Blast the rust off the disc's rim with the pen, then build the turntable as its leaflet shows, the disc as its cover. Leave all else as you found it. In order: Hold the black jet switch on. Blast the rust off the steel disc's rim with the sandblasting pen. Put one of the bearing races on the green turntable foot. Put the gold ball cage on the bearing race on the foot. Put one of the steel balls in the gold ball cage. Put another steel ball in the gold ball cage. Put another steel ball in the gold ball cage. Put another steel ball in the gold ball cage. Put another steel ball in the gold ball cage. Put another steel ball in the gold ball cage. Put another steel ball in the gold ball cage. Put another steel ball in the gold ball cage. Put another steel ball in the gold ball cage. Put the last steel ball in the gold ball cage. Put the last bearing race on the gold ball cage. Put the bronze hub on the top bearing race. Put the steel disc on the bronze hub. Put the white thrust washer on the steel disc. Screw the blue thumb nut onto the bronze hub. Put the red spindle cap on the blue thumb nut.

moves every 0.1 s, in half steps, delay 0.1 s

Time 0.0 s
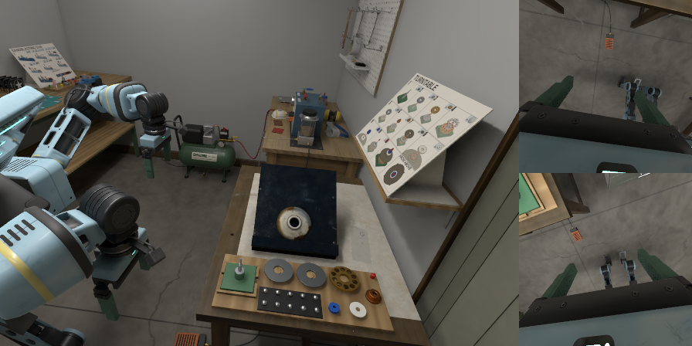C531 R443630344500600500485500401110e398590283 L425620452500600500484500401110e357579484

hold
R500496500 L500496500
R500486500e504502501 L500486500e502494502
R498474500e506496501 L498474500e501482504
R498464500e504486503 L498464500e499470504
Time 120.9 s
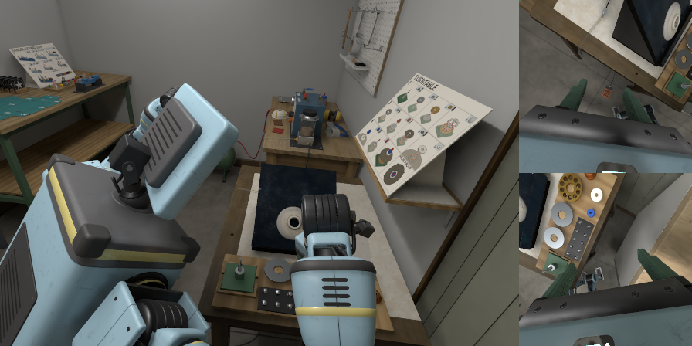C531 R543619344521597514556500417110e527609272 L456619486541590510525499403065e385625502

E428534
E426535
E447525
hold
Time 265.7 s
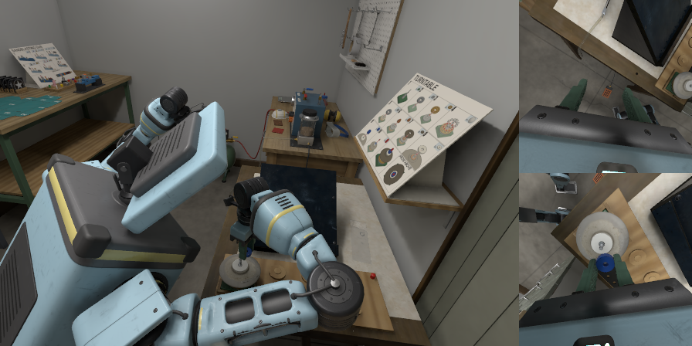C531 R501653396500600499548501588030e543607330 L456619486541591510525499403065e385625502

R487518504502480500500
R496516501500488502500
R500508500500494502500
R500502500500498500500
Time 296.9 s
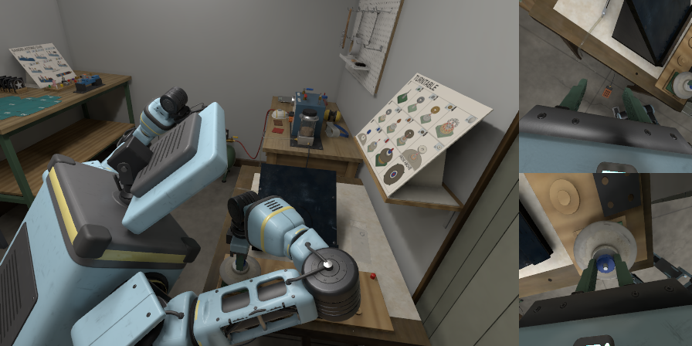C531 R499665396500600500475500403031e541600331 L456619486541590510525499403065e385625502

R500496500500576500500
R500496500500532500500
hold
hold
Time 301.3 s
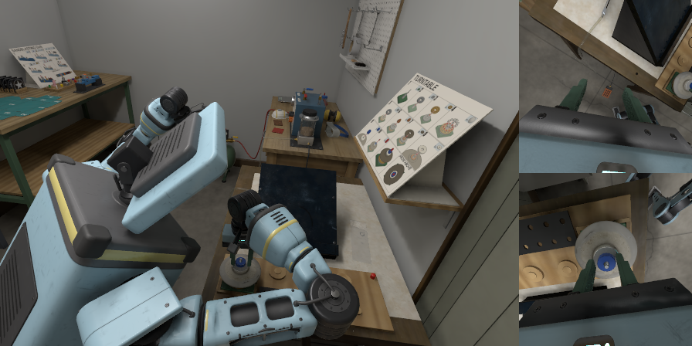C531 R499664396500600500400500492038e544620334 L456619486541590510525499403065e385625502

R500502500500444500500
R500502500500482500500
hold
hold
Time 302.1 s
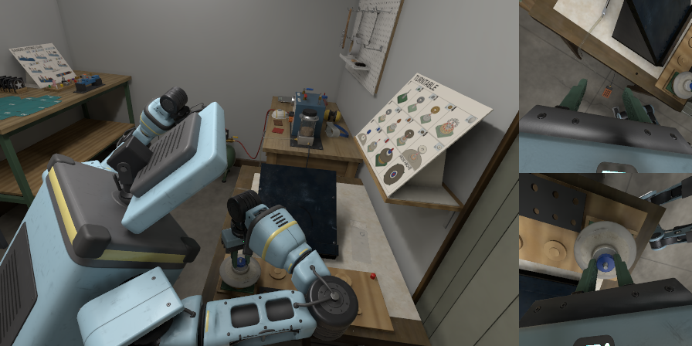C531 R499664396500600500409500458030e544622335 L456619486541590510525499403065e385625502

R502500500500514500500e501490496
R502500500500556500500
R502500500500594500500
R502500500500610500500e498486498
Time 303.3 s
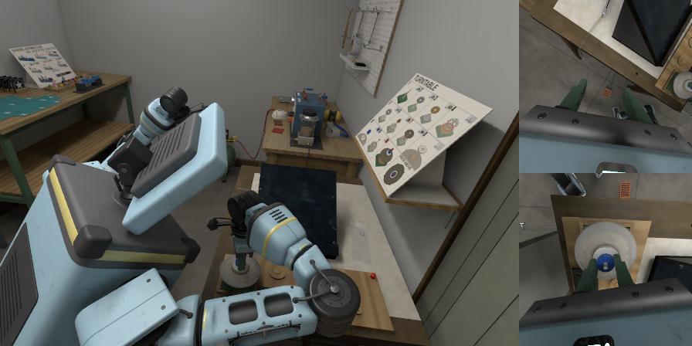C531 R498664396499600501492499600030e544616333 L456619486541590510525499403065e385625502

R504500499498614498500
R504500499498614500500e496482497
R504498499500614500490
R504498499500614500500
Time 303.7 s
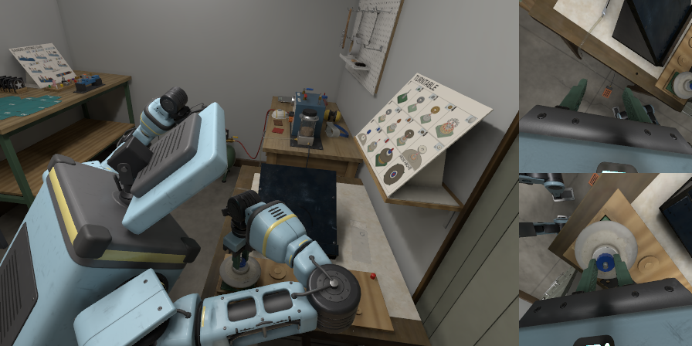C531 R499664396500600500568500573029e544612333 L456619486541591510525499403065e385625502

R502498500500614500500e497480496
R502498500498614498500
R502498500498614500500
R504498501500614500500e497482494
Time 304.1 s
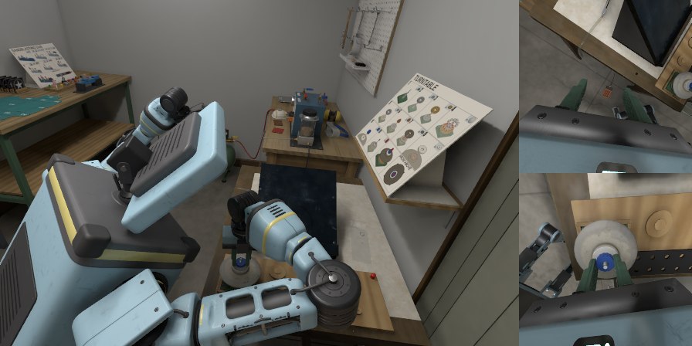C531 R499665396500600500600500499029e543609332 L456619486541590510525499403065e385625502

R504498501500614498500
R504498501498614498500
R504498501500614500500e492474497
R504498501500614498500
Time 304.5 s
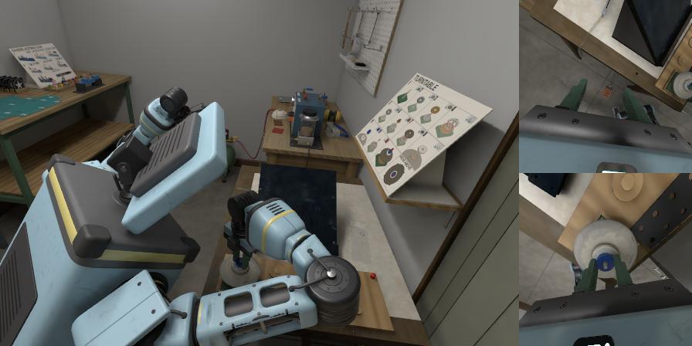C531 R498665396499600500566501425029e542606332 L456619486541590510525499403065e385625502

R504498501498614498500
R504498501498612500500
R504498501498612500500e492476499
R504498499498614500500
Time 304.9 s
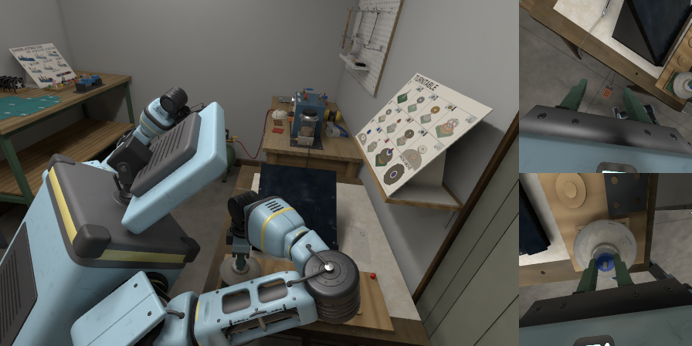C531 R498665396499600501489500401029e541602331 L456619486541590510525499403065e385625502

R504498499498600500500
R504498499498558500500
R504498499498520500500
hold
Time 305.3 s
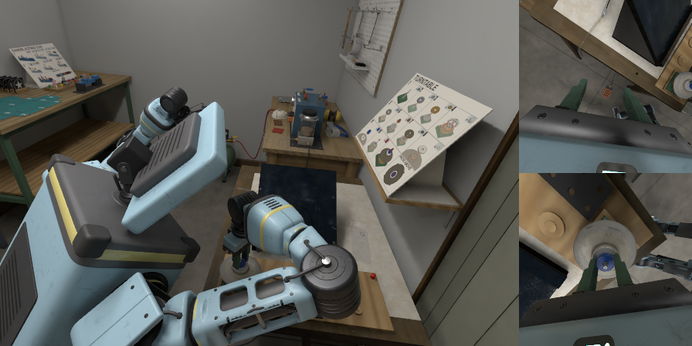C531 R498665396500600501437500422029e540598331 L456619486541590510525499403065e385625502

hold
R504498499498500500510
R504498499498500500509
hold
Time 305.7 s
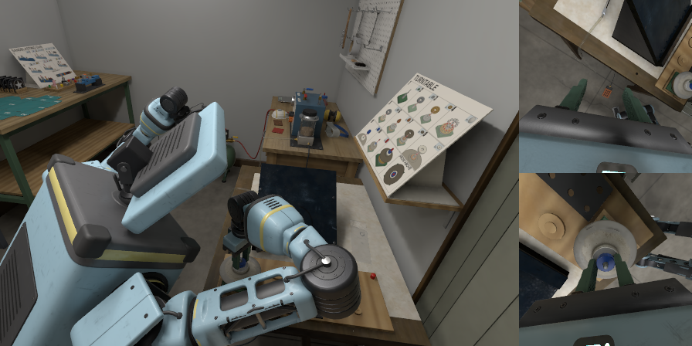C531 R499665396500600500437500422037e540598331 L456619486541590510525499403065e385625502

hold
R498500500500490500500
R498500500500450500500e502504500
R500500500500410500500
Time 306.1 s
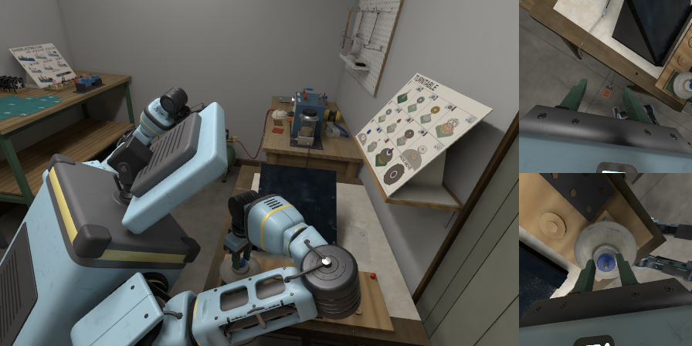C531 R499664396500600500443500418038e540598331 L456619486541590510525499403065e385625502

R500500500500392500500
R500500500500388500500e506516501
R500500500500386500500
R500500500500388500500
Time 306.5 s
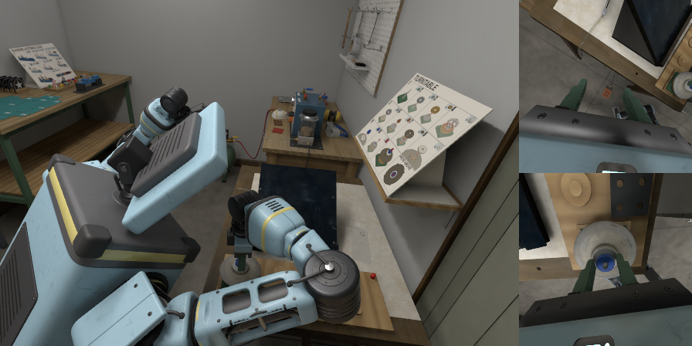C531 R499664396500600500518500402038e541601331 L456619486541590510525499403065e385625502

R500502500500388500500e506522503
R500500500500388500500
R500500500500388500500e504516503
R500500500500388500500
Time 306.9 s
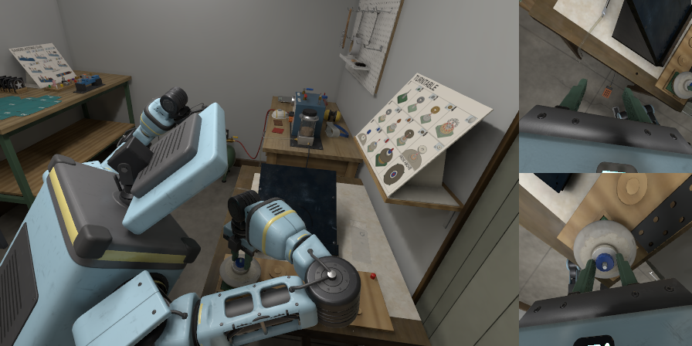C531 R499664396500600500585500448038e542606332 L456619486541591510525499403065e385625502

R500500500500388500500e504516503
R500500500500388500500
R500500500500388500500e504514501
R500500500500388500500
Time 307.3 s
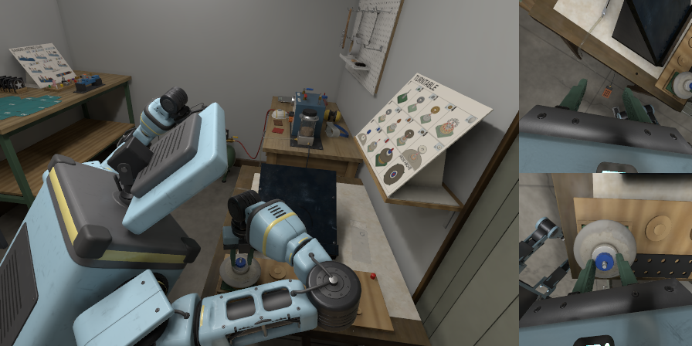C531 R499664396500600500596500528038e543610332 L456619486541590510525499403065e385625502

R500500500500388500500
R500502500500388500500e502514502
R500500500500388500500
R500500500500388500500
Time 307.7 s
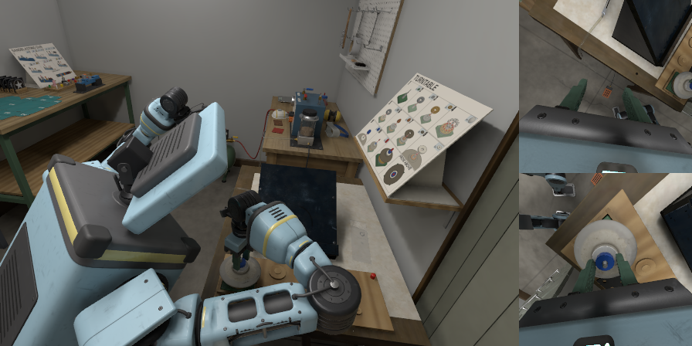C531 R499664396500600500544500590038e544613333 L456619486541591510525499403065e385625502

R500500500500388500500e502512502
R500500500500388500500
R500500500500388500500
R500500500500388500500e502514502
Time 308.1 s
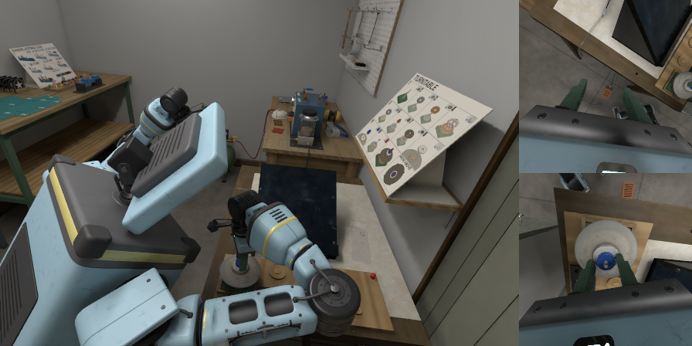C531 R499664396500600500464500593038e544616333 L456619486541590510525499403065e385625502

R500500500500388500500
R500500500500388500500e502510500
R500502500500388502500
R500500500500388502500
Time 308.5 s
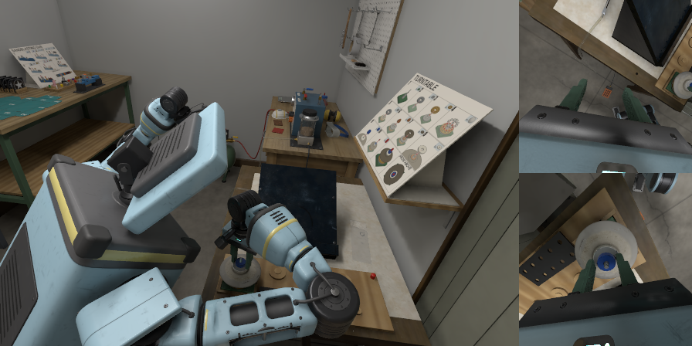C531 R499664396500600500407500536038e544619334 L456619486541591510525499403065e385625502

R500500500500386500500e499508504
R500500500502398500500
R500500500502438500500
hold
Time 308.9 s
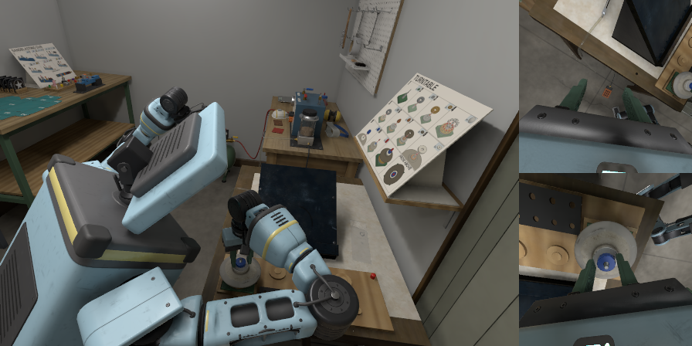C531 R499664396500600500408500462038e545621334 L456619486541590510525499403065e385625502

hold
R500500500500500500484
hold
hold
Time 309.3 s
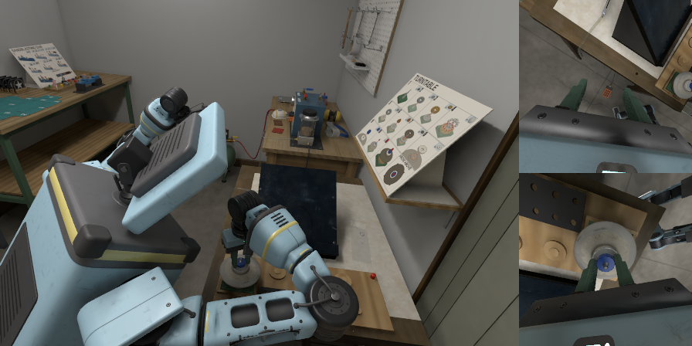C531 R499664396500600500409500458031e545622334 L456619486541590510525499403065e385625502

hold
hold
R502500502500528500500
R502500502498570500500
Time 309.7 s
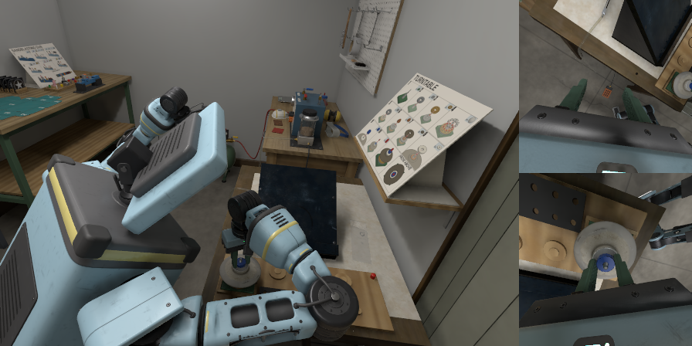C531 R499664396500600500409500460031e545622334 L456619486541590510525499403065e385625502

R502500502498598500500e500486498
R502500502500608500500
R502500502500608498500
R504500501500608498500e498486498
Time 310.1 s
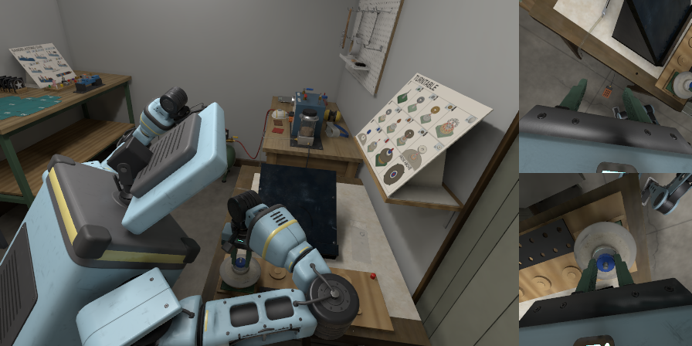C531 R498664396500600500404500528031e544620334 L456619486541590510525499403065e385625502

R504500501500608500500
R504500501500608498500e499482496
R504500501500580498500
R504500501500540500500
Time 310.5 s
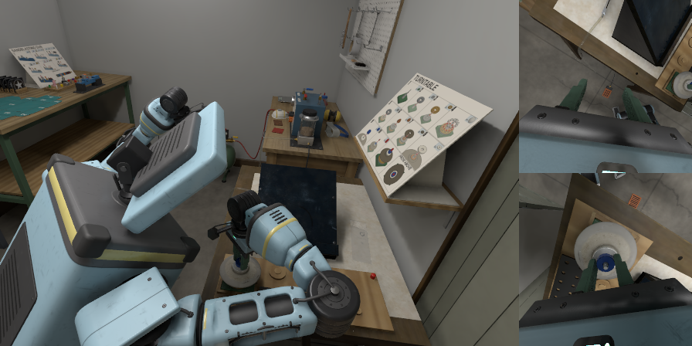C531 R498664396500600501449499586031e544618334 L456619486541590510525499403065e385625502

hold
hold
hold
hold
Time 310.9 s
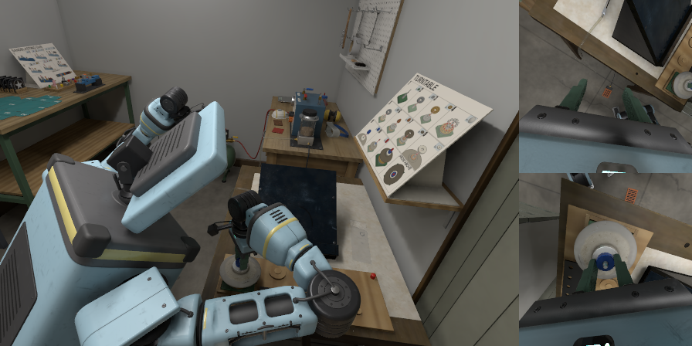C531 R499664396500600501458499591030e544617333 L456619486541590510525499403065e384625502

hold
hold
hold
hold
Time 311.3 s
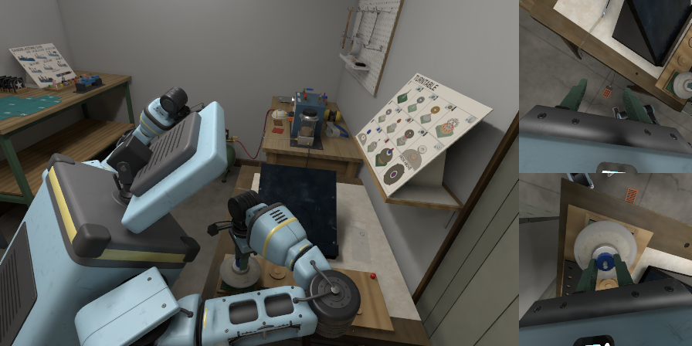C531 R499664396500600501458499591030e544617333 L456619486541590510525499403065e384625502

hold
hold
hold
hold
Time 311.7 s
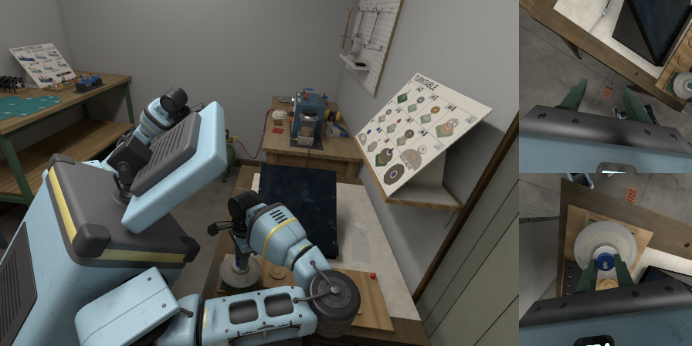C531 R499664396500600501458499591030e544617333 L456619486541590510525499403065e384625502

hold
hold
hold
hold
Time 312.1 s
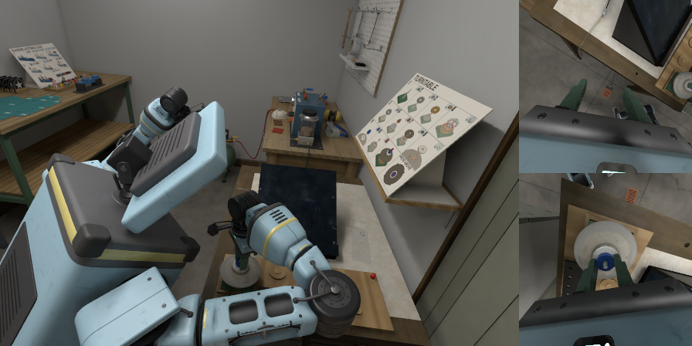C531 R499664396500600501458499591030e544617333 L456619486541590510525499403065e384625502

hold
hold
hold
hold
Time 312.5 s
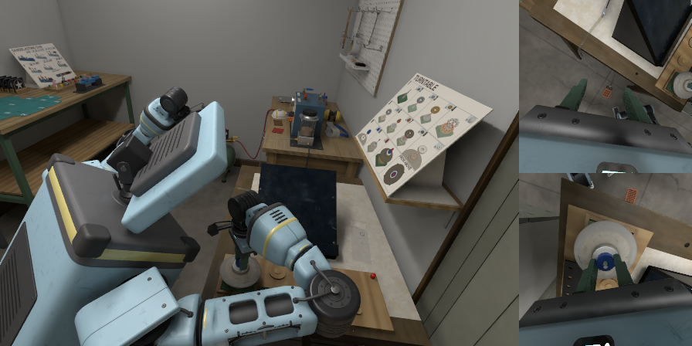C531 R499664396500600501458499591030e544617333 L456619486541590510525499403065e384625502

hold
hold
hold
hold
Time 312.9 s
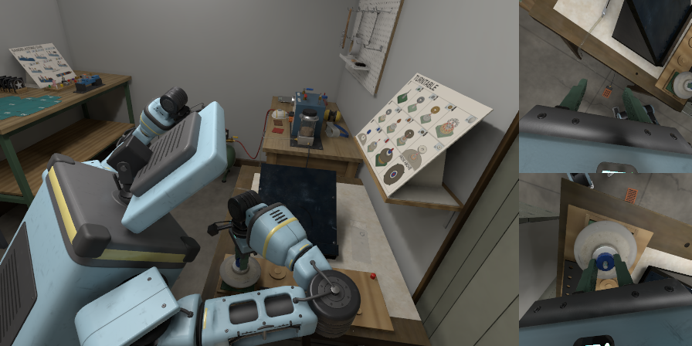C531 R499664396500600501458499591030e544617333 L456619486541590510525499403065e384625502

hold
hold
hold
hold
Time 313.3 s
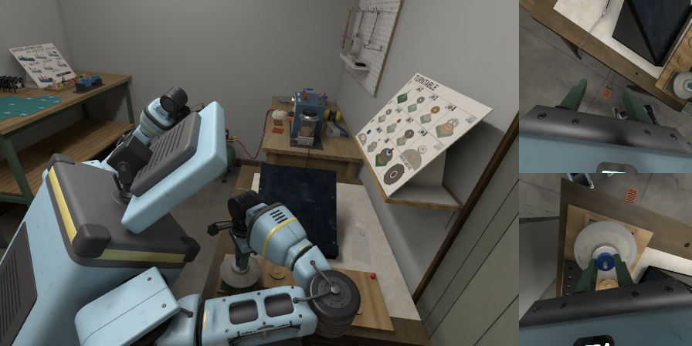C531 R499664396500600501458499591030e544617333 L456619486541590510525499403065e384625502

hold
hold
hold
R502500498498500500510
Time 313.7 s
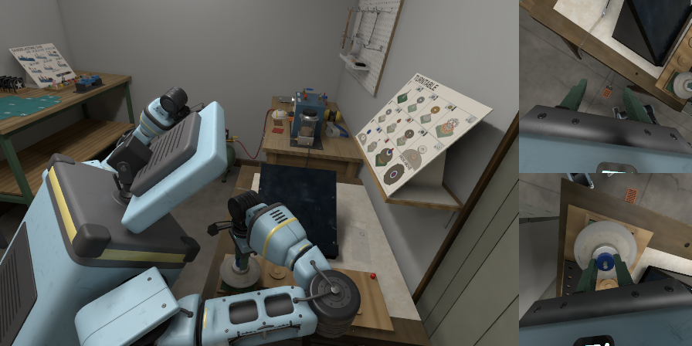C531 R499664396500600501458499591030e544617333 L456619486541590510525499403065e384625502

hold
hold
hold
R500492500
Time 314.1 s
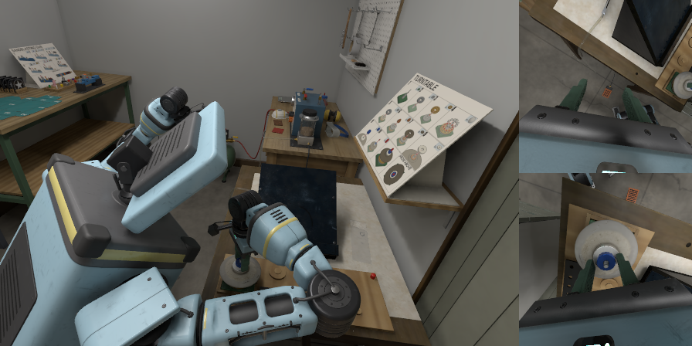C531 R499664396500600500458500591040e544617333 L456619486541590510525499403065e384625502

R500476500
R504464501502504500500
R516460502502514500500
R530466504504524503500
